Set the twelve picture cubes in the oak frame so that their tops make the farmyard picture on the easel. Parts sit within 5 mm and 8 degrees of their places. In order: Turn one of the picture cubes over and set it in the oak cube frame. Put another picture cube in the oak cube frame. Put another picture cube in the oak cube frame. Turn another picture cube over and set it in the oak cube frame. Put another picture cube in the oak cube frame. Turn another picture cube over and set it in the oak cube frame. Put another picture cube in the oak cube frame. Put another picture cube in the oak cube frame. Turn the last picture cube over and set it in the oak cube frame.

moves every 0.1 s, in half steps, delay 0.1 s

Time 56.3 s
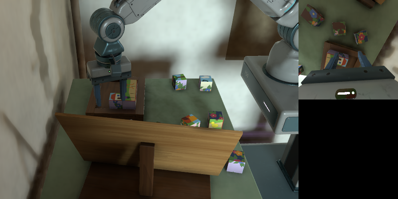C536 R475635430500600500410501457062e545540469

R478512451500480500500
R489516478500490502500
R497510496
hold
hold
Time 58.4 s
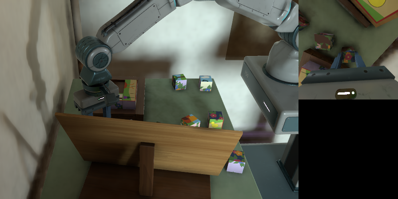C536 R469647418500600500419500441039e539555461

R502484496500502500490
R506480481498514500500
R512484455498528500500
R513498445500534500500
R512512453500530500500
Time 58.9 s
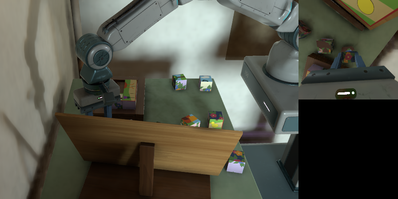C536 R470644413500600500413500450039e540554458

R508516469500520500500
R503514488500510500500
R500510498
hold
R500500500
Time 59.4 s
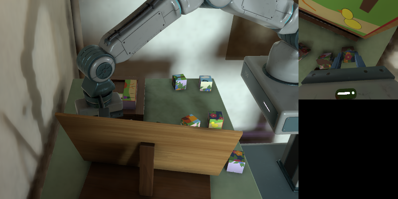C536 R472647406501600500406500465039e540557452

hold
hold
R500500500500500500523
hold
hold
hold
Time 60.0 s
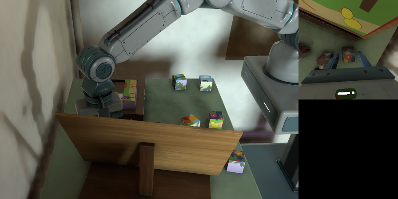C536 R472647406500600500406500465062e540557452

R500500500498500500500
R500500500492500499500
R500500502481500494500
R502502502465500486500
R500506502448500480500
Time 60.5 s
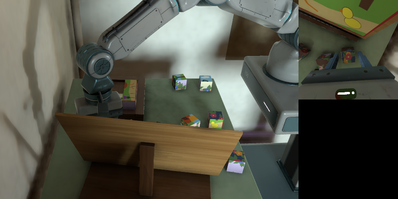C536 R472647406504599490406500465062e539557456

R500506502434498476500
R500504504434498476500
R500500502440500479500
R500500500454500482500
R500500502473500491500
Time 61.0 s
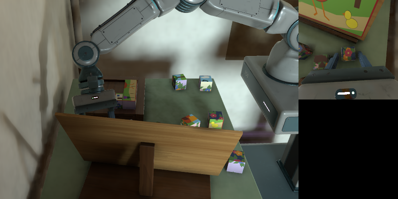C536 R472648406523577440406500465062e531568480

R500500500486500496500
hold
hold
hold
R500500500500500500460
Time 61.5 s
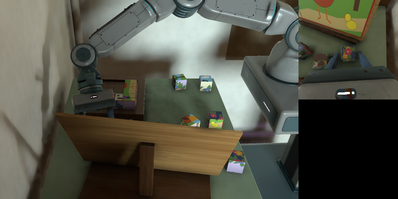C536 R472648406525571434406499465062e529574485

R500500500500500500460
R502500500500500500460
R500500500500500500490
R500498500500500500490
R500488500500500500490
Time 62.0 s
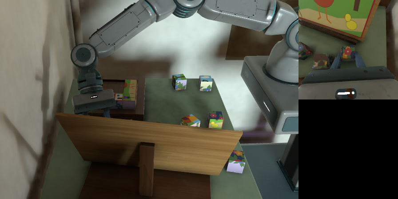C536 R472648406525570434406499465039e529574485

R502474500502502500500
R509448505510506503500
R521430511519510506500
R538440521537518511500
R553466531555528513500
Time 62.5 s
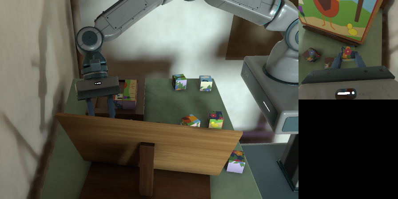C536 R475636408518578440404500470039e533561486

R564482536567534512500
R570492541571536509500
R570498541574536505500
R570498541577536499500
R570496541577538493500
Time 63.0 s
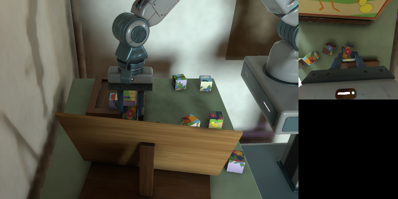C536 R493633419501600497400501502039e554530466

R568500541576538489500
R568510539574536485500
R564518536569534480500
R551534528555526482500
R536548520538518487500
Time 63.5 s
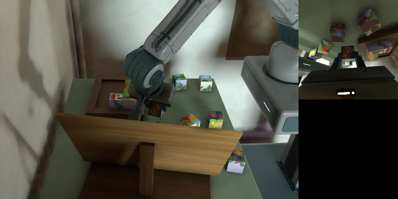C536 R511636429521580556406500535039e559537441

R521550511519510490500
R508546503507504495500
R502530500
R500516500
R500506500
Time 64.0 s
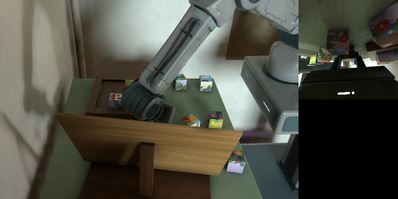C536 R515646431529571564409500541039e554550434

hold
hold
hold
R500500500500500500523
hold
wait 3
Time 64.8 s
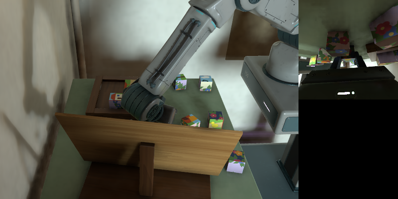C536 R515647431529571564409500541057e553550434

hold
R500500500498500502500
R500500500494500503500
R500498500483500508500
R500498500466500516500e522436537
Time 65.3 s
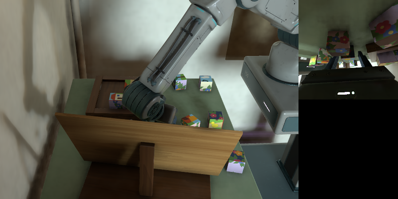C536 R515647431528574562409500541062e554549435

R500498502449500522500
R500498500438500529500
R498496500436500528500
R500496498443500525500
R498498500457500519500
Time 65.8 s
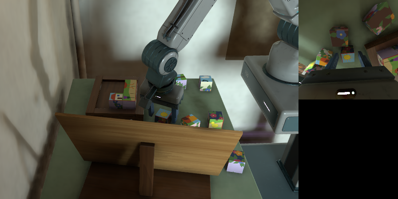C536 R515647431508598517409500541062e561528452

R498498500474500513500
R498498498487500506500
hold
hold
R500500500500500500460
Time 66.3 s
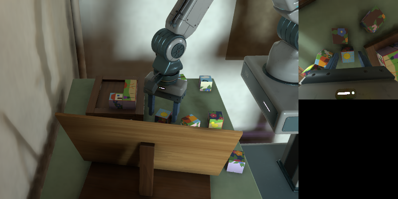C536 R515646431500600500409500541062e564522463

R500500500500500500460
R500500502500500500460
R500500502500500500490
R500498500500500500490
R500490500500500500490
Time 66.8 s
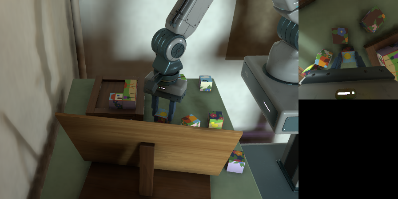C536 R515646431500600500409500541039e564521463

R498474502500502500500
R485446506500512500500
R464426512500526500500
R429432522500550500500
R397454532500574498500
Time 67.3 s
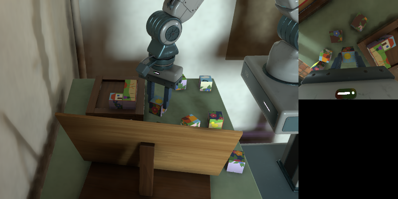C536 R509634433499600500416500554039e568518465

R374478539500590498500
R366494542500596502500
R376500539500590502500
R395500534500576502500
R431500522500550502500
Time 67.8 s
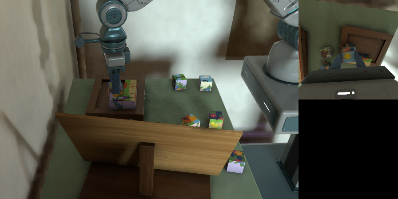C536 R476629443501600500484500599039e554531462

R465500510500526502500
R485498504500510502500
hold
hold
hold
R500506498498500500500
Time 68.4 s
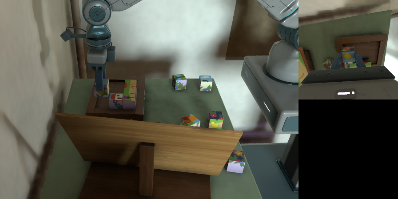C536 R468629445500600500502500600039e549538462

R498512498
R498516500
R500520500
R504524500
R506526499
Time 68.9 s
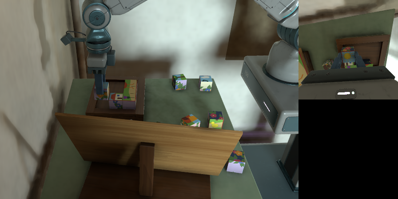C536 R468633445500600499502501600039e547539462

R504522499
R504520499
R502520500
R502520498
R500514496
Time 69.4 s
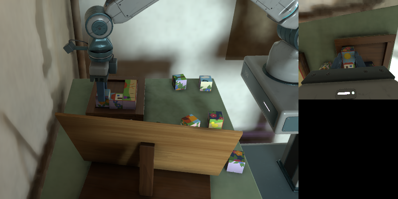C536 R469639445500600499502501600039e546541461

R501508494
R501504494
R500504496
R500504496498500500500
hold
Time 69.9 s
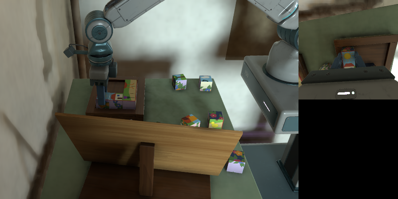C536 R469641444500600500502500600039e546542460

hold
R500500496498500500523
hold
hold
hold
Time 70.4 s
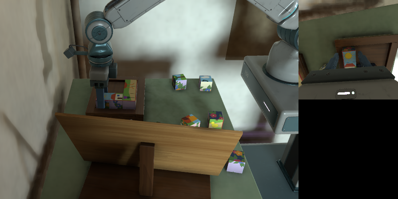C536 R469642443500600499502501600062e546542460

R500498502
R502488500
R508476503
R525468513500500498500
R547470524
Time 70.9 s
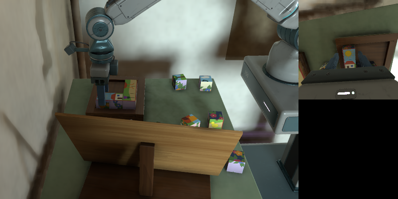C536 R470638444500600499502501600062e547541461

R580482536500500496500
R608494543501500494500
R623500551501500492500
R628500554501500492500
R630500556501500492500
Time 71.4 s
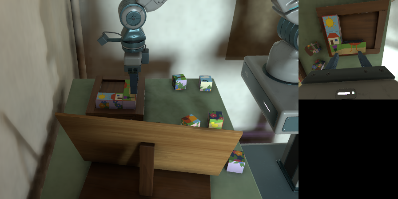C536 R496635455505600499502500600062e560524466

R632500556499498492500
R630500556499498492500
R630500556501500492500
R628500554501500492500
R624502553501500492500
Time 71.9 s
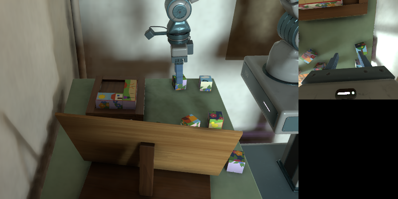C536 R532635471511599499502500600062e580510475

R605504545501500492500
R578508534501500494500
R546514522500500496500
R521516511
hold
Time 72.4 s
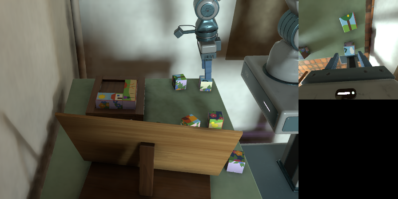C536 R554637480515599500501500600062e592504480

hold
R500500500
hold
R500502500
R502508502
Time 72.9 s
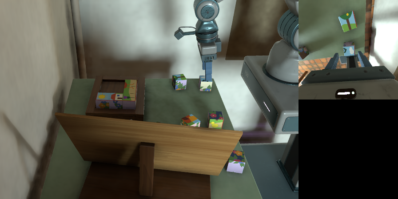C536 R554638480515599500501500600062e591505480

R501516504
R500528504
R498538502
R500534500
R500520500
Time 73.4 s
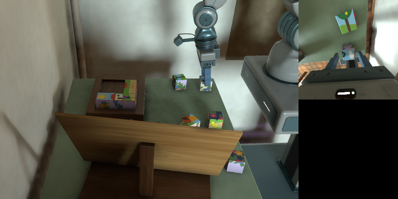C536 R554645481516599500501500600062e585507479

R500508500
hold
hold
hold
R500500500500500500460
R500500500500500500460
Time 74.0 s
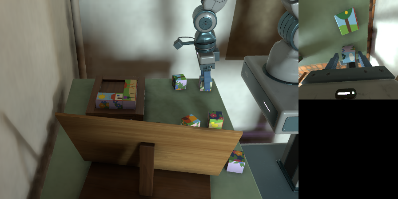C536 R554647481515599500501500600062e582508479

R500500500500500500460
R500500500500500500490
R500494500500500500490
R500484500500500500490
R494464499500496500500
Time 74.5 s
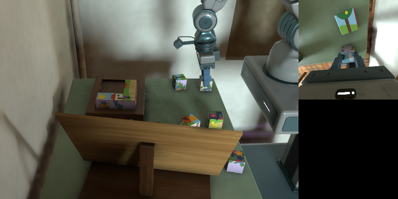C536 R554646481516599500501500600039e582508479

R482440496500490500500
R455432486500476500500
R424442477500458498500
R395462467500446498500
R378484461502436500500
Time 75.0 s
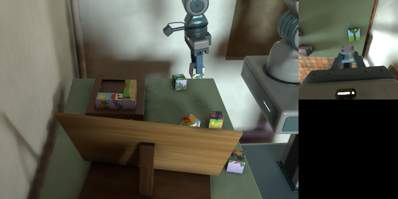C536 R541631477516599503477500597039e590505479

R372498460502432500500
R368500460500430500500
R368500460500430502500
R370500460500430502500
R370500460500430502500
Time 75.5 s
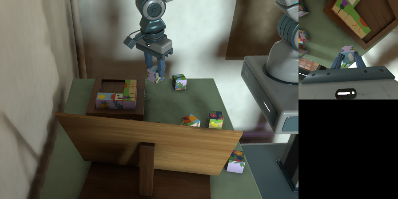C536 R506630466511599512423500564039e569516474

R368500460500430502500
R378500463502436502500
R393502469502444502500
R422502476500458502500
R455500486500476500500
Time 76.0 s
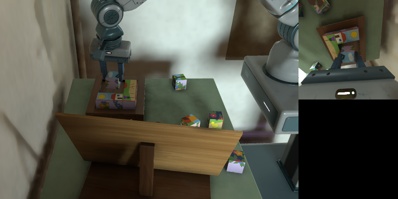C536 R474630456502599516401500510039e550533471

R481498494500488502500
hold
R498500502
hold
hold
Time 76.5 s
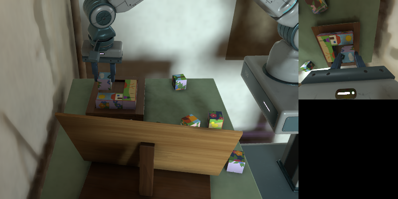C536 R470630455500599516400500502039e547537471

R498506500498500498500
R496512502
R496516502
R500518500
R500524498
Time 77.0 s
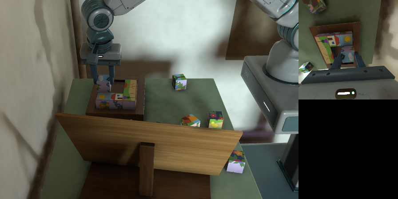C536 R469633455501599515400501502039e545539471

R500526496
R501524494
R500520496
R498520496
R497520496
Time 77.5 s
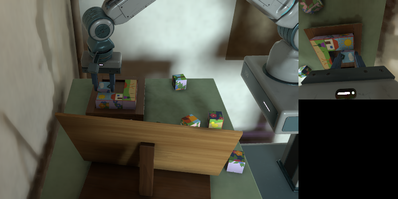C536 R469639454501599516400501502039e544542470

R496514498
R494508497
R496504498
R498504498
hold
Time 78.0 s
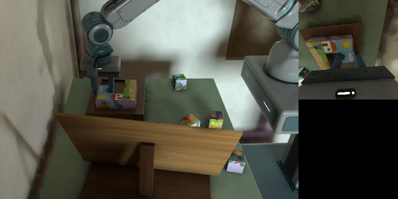C536 R468642454501599515400501502039e542544470

hold
R498502496
hold
R500500500500500500500
hold
hold
hold
R500500500
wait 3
R500500500500500500523
hold
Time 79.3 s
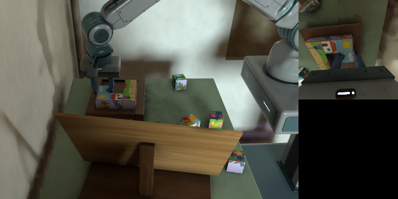C536 R468642454501599515400501502039e542544470

hold
hold
hold
R500494498
R500484496
R509470489500496500500
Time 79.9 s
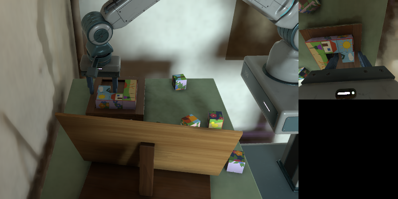C536 R468641454501599515400501502062e542544470

R523458481504490500500
R547464465510478501500
R573480446514468502500
R593494433518460502500
R604498424522456505500
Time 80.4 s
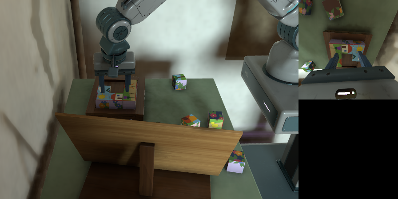C536 R481634445496597523402500483062e551534465

R606500420521454507500
R606500420519452508500
R608500423519452508500
R608498423519454510500
R606500422516454514500
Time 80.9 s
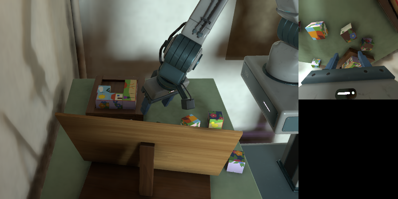C536 R510634424475590535419500441062e569522451

R606500420514454516500
R608500421514454516500
R608500423514452516500
R606500422510452517500
R604500424508454519500
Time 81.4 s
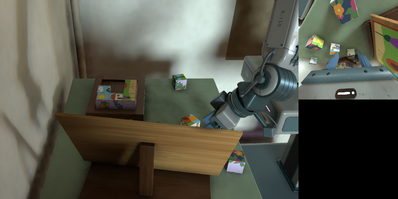C536 R540634402447580529453500412062e588517438

R593502435506462517500
R571508448505470513500
R544512467503480508500
R522516485501490504500
R509512495
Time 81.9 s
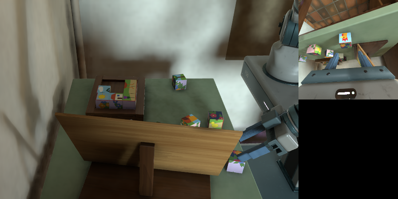C536 R559635389431571514481500402062e600519429

hold
hold
hold
R500504502
R500510504500498500500
R499524508
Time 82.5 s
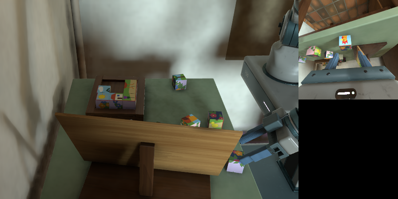C536 R560637389431571513481500402062e600520427

R501534510500498500500
R501538506
R502536502
R500526500
R498514500
